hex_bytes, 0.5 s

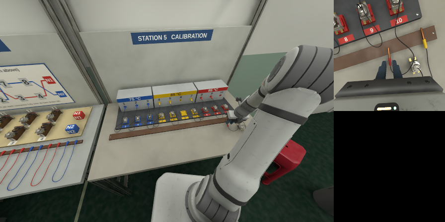R 425 598 466, 1 97 23, 100 0 -5, 17. Base. Head 5 46. Camera 637, 0 72 69, 100 0 0

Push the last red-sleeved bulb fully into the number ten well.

7C480A8F180184E7CDD91800800800800800
